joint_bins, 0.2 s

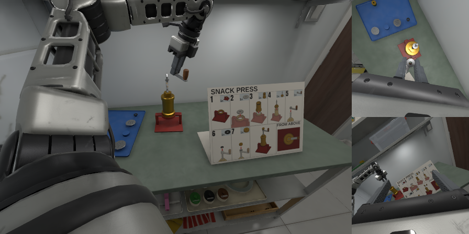R joints 55 45 -7 135 -106 68 40, 407 -124 1218, 68 73 -7, 68 -67 -31, 110. L joints -33 127 41 83 -80 106 118, 425 460 1088, -10 37 -92, 97 25 0, 20. Torso joints 343. Base. Head 50 36. Camera 96 67 1232, 52 62 -59, 76 -64 0

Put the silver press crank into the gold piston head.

128 128 128 128 128 128 128 255 131 126 124 126 129 126 125 34 128 128 128 128 128 128
